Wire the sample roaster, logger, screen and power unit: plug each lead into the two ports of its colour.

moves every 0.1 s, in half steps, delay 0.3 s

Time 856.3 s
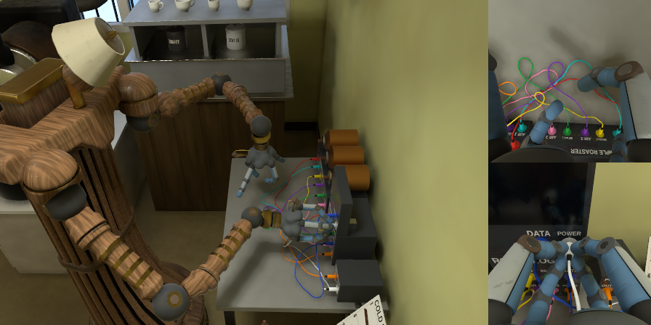C539 R567779495599516496486570430010t500482675i516500675m499512674r487500675e434768415 L508788573500600500426500567043t500532664i644500659m500469664r356500659e462721666

R489498500t500502500i499500500r486500500e498506499 L494454498499500502500t500501501e506476496
R480496500r494500500e493504495 L496478498t500500499
R471494501m500499500r500500501e490506493 Lt500500499
R462488501r503500501
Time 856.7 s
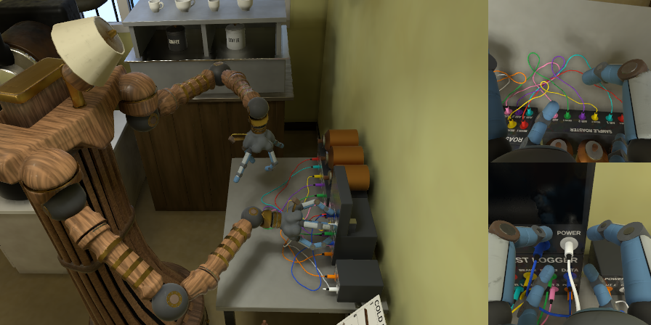C539 R566779495598517496485570430079t500451679i550500679m500550678r444500678e433768415 L506768573501600500426500567059t500539671i644500659m500461671r356500659e463710667

R452482501r506501501
R439466500500498500500r507501501 Lt500500501
R428454500500494500500r508500500
R416462497500488500500r507500500
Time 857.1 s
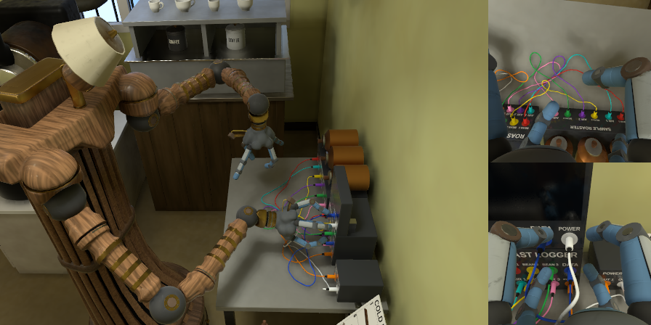C539 R561778495598517496485570430076t500452679i548500679m500548679r440500678e431770413 L506766573500600500426500567059t500539670i644500659m500460671r356500659e463708667

R407482494500484500500r505499500
R403510493500480500500r503500500e430512439
R405532492500476500500r502500500e418514438
R406542490499476502500e412508436
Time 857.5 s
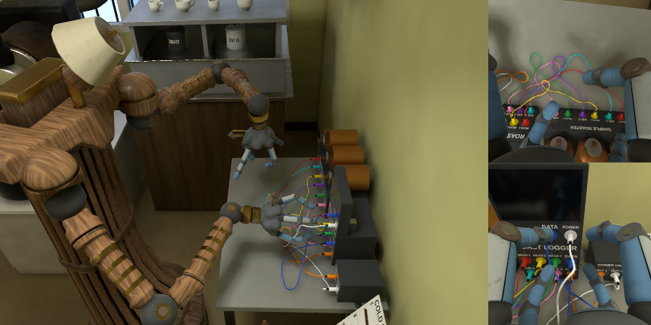C539 R546771495599517501489570429076t500452679i548500679m500548679r449500679e425770404 L506766573500600500426500567059t500539671i644500659m500460671r356500659e463708667

R406544490499476502500
R408542491502478501500
R416540492502482501500 L498498499
R438530493499488502500
